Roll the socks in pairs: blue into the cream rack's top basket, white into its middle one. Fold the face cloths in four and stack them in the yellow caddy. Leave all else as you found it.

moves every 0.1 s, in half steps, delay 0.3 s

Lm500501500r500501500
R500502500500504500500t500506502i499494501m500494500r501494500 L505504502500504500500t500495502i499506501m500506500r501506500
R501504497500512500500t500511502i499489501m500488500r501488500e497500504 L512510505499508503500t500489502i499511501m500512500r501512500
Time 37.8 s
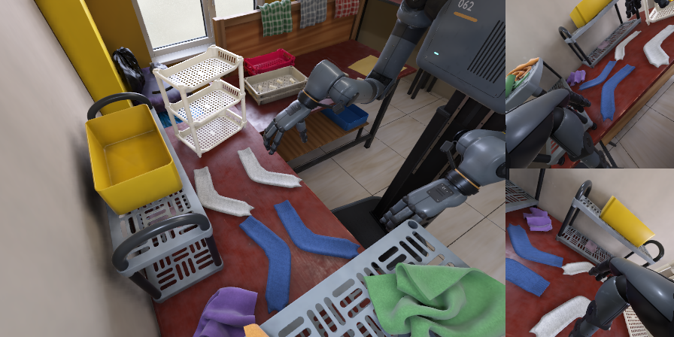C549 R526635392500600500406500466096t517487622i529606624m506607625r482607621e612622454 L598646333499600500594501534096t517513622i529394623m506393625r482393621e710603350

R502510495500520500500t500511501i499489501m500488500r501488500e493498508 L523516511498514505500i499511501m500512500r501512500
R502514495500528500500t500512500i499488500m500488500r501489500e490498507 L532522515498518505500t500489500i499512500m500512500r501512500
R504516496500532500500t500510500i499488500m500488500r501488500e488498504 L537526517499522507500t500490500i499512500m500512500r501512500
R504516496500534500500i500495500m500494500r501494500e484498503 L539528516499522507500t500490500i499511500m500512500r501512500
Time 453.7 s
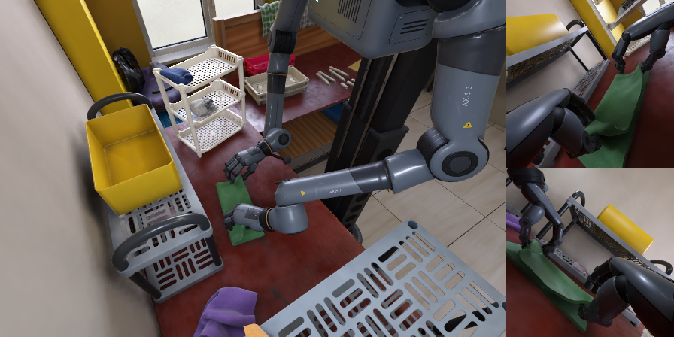C549 R482677391447577464436436457030t517523624i526570625m506570624r485570621e525591477 L488678347474596510590528467030t517477623i526430625m506430625r485430621e595588334

R512498507 L534502483
R512498507 L535502485
R513498509 L536502487
R513496509501500497500 L535500485500502500500
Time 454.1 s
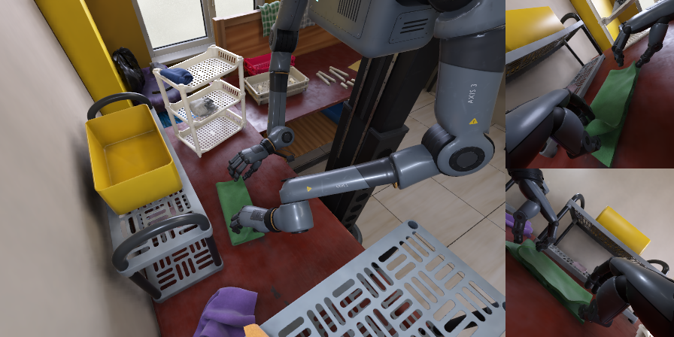C549 R486676393447577464436436457030t517523624i526570625m506570624r485570621e527590480 L495678343480598508591521465030t517477623i526430625m506430625r485430621e600587336

R513494509504500494500 L537502484
R513492509505500493500 L537502484500502500500
R512490512505498493500 L535500485500502500500
R512484514506498490500 L535498485500504500500
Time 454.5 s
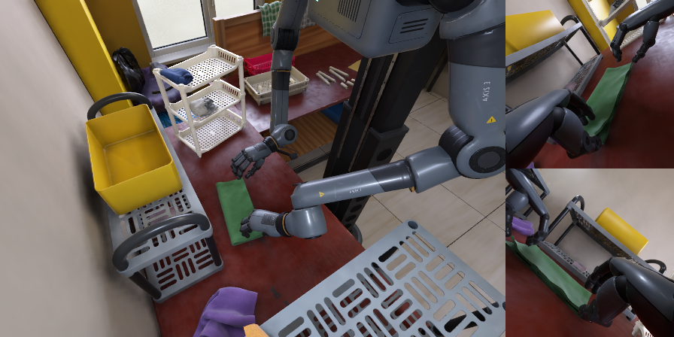C549 R489676395448578465435437457030t517523624i526570625m506570624r485570621e528590482 L502678340480598508591521464030t517477623i526430625m506430625r485430621e604585333

R508478521508494489500 L533492486500506500500
R506472521508490489500 L529486486500506500500
R502468521506488490500 L522484489502508499500
R500468522508488489500 L516480492502508499500
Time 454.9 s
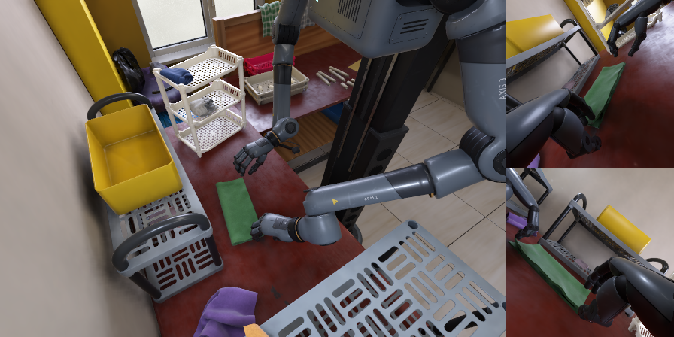C549 R492673398454583468432444453030t517523624i526570625m506570624r485570621e529588489 L510678337480598508590521462030t517477623i526430625m506430625r485430621e608580327

R495468522508490489500 L508474494500510500500
R492466520508492489500 L504470498499510498500
R493466517508492489500e486470534 L497466504499512498500
R492468515507492492500 L496462506499512498500
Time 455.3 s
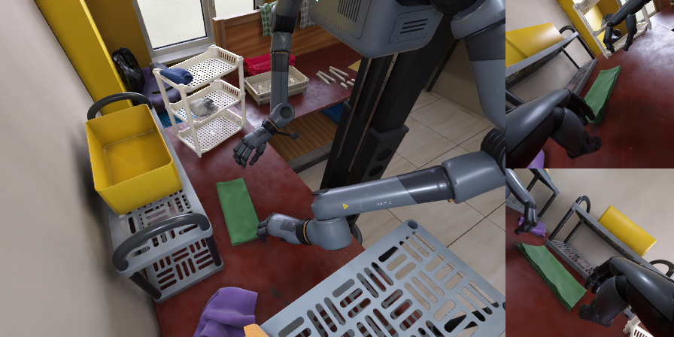C549 R492666403464589471432454443030t517523624i526570625m506570624r485570621e527581502 L515673335481598509587521456030t517477623i526430625m506430625r485430621e611574320

R491474513507494492500 L493462508499512498500
R493478512507496492500 L492464511499510498500
R496480511504496496500 L490464512499510498500
R497482508503496496500 L489466514499510498500
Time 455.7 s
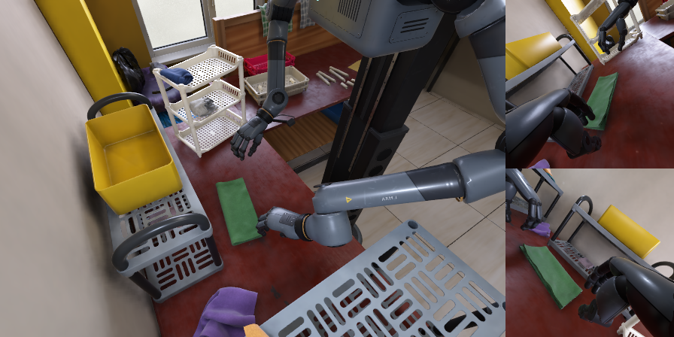C549 R491660407471592474433461437030t517523624i526570625m506570624r485570621e524576508 L514667336483598510584520449030t517477623i526430625m506430625r485430621e612571317

R497484508504498496500 L487466515500510500500
R496486506 L487468515499508498500
R496490506504500498500 L488474512499506498500
R497492504 L490480512500504500500
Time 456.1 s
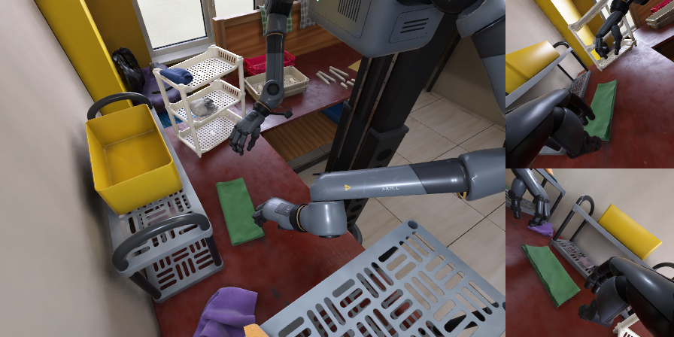C549 R490655409477594477433467434030t517523624i526570625m506570624r485570621e523572512 L512658339485598510579518442030t517477623i526430625m506430625r485430621e612568314

L495488507500504500500
R500498500
hold
hold
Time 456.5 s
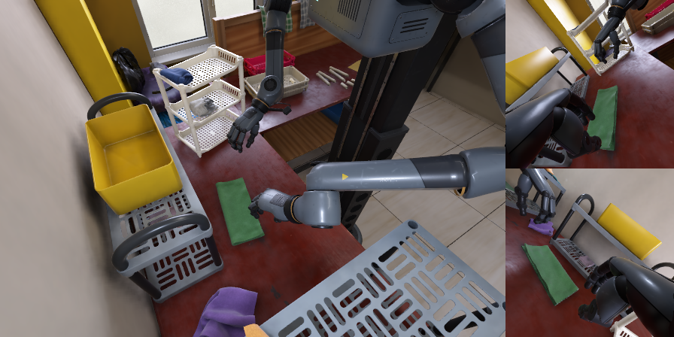C549 R489654410478595478432469433030t517523623i526570625m506570624r485570621e523570513 L510654341486598510578518439030t517477623i526430625m506430625r485430621e612568313

L492502506500504500500t500502500i500498500m500499500r500498500
L485504514499510498500t500507500i501493500m500493500r499493500
L478506522498514496500t500513500i501487500m500487500r499488500
L471508528498518496500t500514500i501486500m500486500r499487500
L469512531496522497500r499490500
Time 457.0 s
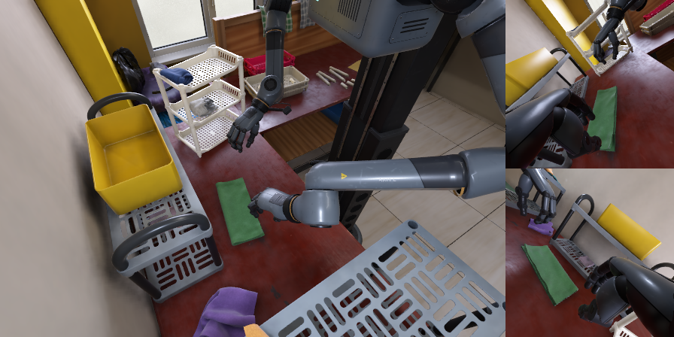C549 R489654410477595478432469433030t517523624i526570625m506570624r485570621e523570513 L509654342486598511576517438031t517477623i526430625m506429625r485429621e611568313

L468514529496522497500
L469514528498520496500i500499500r500498500
L469516528496518497500
L469520528496518497500
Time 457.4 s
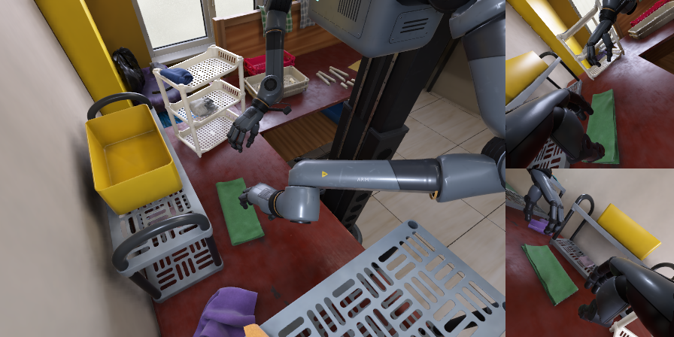C549 R489654410477595479432469433030t517523623i526570625m506570624r485570621e523570513 L503656348491599510566514427060t517491624i527415625m506415625r484415621e599573312

L471520528496520497500
L472522525497518499500
L472524525497518499500
L472524525496518497500
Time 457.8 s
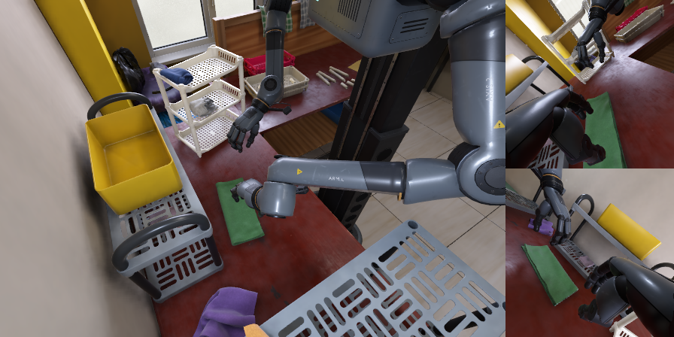C549 R489654410477595479432469433030t517523623i526570625m506570624r485570621e523570513 L497660353494599509557511419062t517493623i527414625m506414625r484414621e590577313

L473524522495516498500
L474528524495514498500
L476530523495514498500
L478530518495514498500
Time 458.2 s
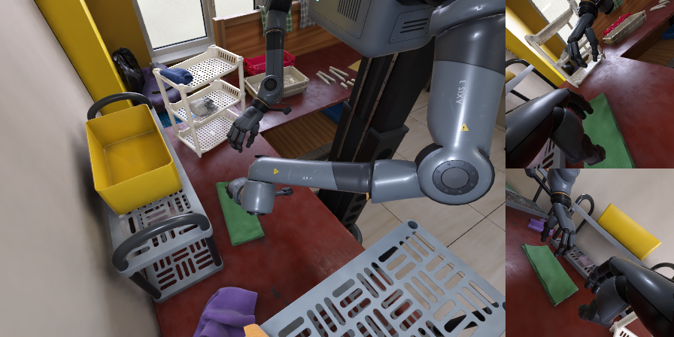C549 R489654410477595479432469433030t517523624i526570625m506570624r485570621e523570513 L490666359497600507544507410062t517493623i527414625m506414625r484414621e576580316

L481534516497512499500
L487538511
L496540504498502501500
L500534500
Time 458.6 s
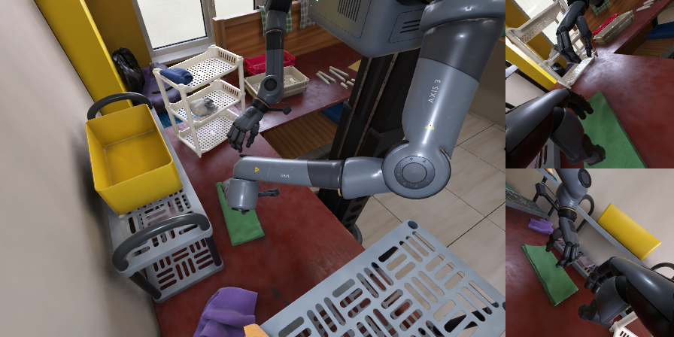C549 R489654410477595479432469433030t517523624i526570625m506570624r485570621e523570513 L486672363499600503535504407062t517493623i527414625m506414625r484414621e567582320

L502526499
L500512500500500500500
hold
hold
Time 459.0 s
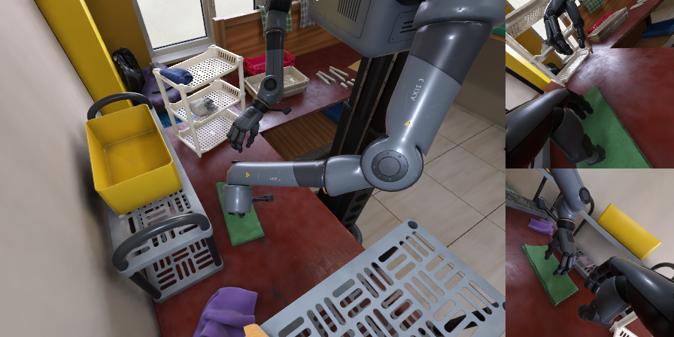C549 R489654410477595479432469433030t517523623i526570625m506570624r485570621e523570513 L484680364499600502532503405062t517493623i527414625m506414625r484414621e562584325

L500502500t500496500i500503500m500503500r500503500
L500504500t500491500i499509500m500508500r501508500
Lt500487500i499512500m500512500r501512500
Lt500488500i499511500m500511500r501511500
Lt501493500i500503500m500501500r500505500
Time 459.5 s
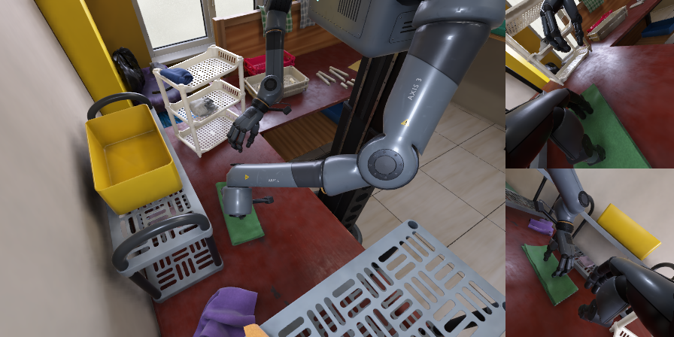C549 R489654410477595478432469433030t517523624i526570625m506570624r485570621e523570513 L484681364499600502532503405060t517492623i527415625m506415625r484415621e561584326

Lt501487498i500506499m500503499r500504500
Lt502482496i499510498m500505498r500504500
Lt501483496m500506499
Lt501488497i499508498m500506499r500505500
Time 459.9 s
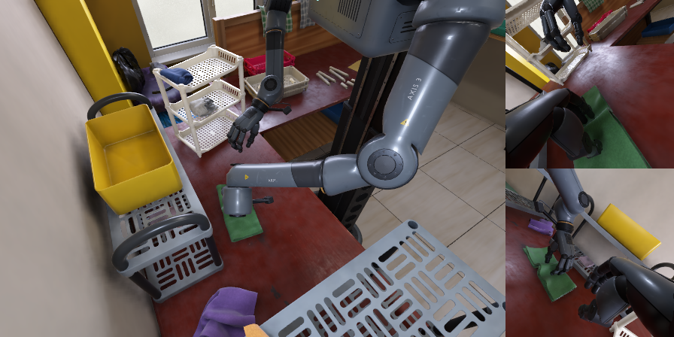C549 R489654410477595478432469433030t517523624i526570625m506570624r485570621e523570513 L484681364499600502532503405039t517481624i526426625m506425625r485426621e561584326

Lt500497500i500504500m500504500r500505500
Lt500502502i500501501m500502501r500505500
Lt499505502i500499501r500504500
Li500500501m500501501r500504500
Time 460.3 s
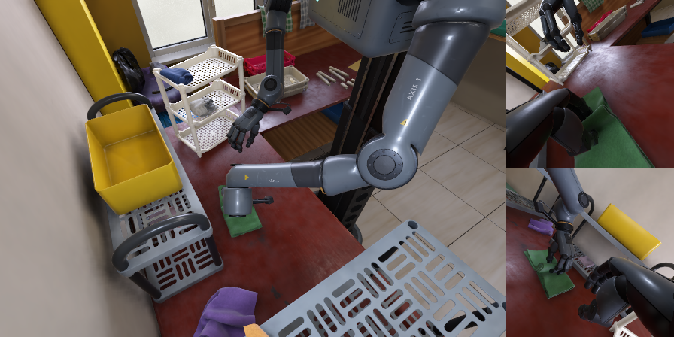C549 R489654410477595478432469433030t517523624i526570625m506570624r485570621e523570513 L484682364499600502532503405014t518464620i525435623m506431623r485431621e561584326

Lt499504501r500504500
L500502500t500504501i500499500
Li500499500m500501500
hold
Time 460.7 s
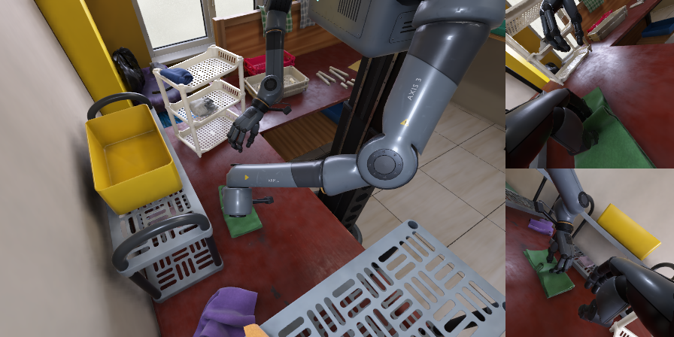C549 R489654410477595478432469433030t517523624i526570625m506570624r485570621e523570513 L484682364499600502532503405017t517467622i525436624m506433624r486436621e561584326

Lt500499500i500501500m500502500
L500500500t500492498i500505499m500503499
Lt501486496i499508498m500505499
Lt501486496i499508498r500501500
Lm500504499r500502500
L500500500t501491497i499506498
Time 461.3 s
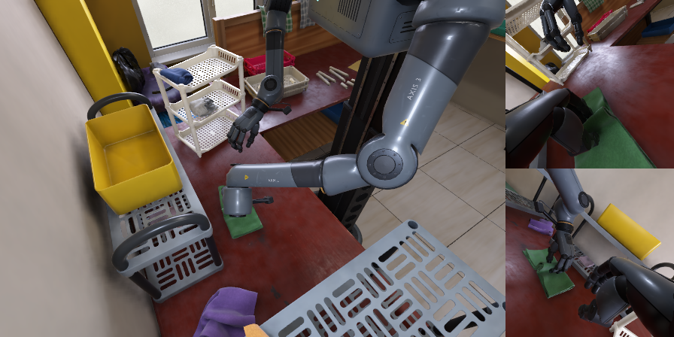C549 R489654410477595478432469433030t517523624i526570625m506570624r485570621e523570513 L484681364499600502532503405013t517466622i525438624m506435624r486439621e561584326

Lt501491497m500504499r500502500
Lt501490497i499507498
hold
Lr500501500
Lt501490497i499508498m500504499
L500496500r500501500
L500488500t501489497r500501499
